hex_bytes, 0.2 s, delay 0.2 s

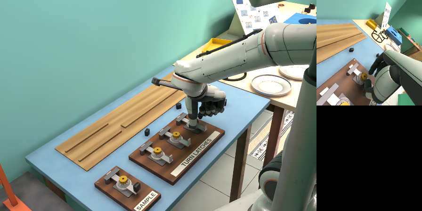R 111 694 886, 0 100 0, 48 0 88, 7, tips 24 46 155, 25 87 156, 9 62 105, -14 57 94, -30 56 85. Base. Camera 736, -2 57 82, 100 4 0

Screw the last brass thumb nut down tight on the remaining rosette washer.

86D7B27FF800800800F20800800800800800800800800800800800800800800800800800800
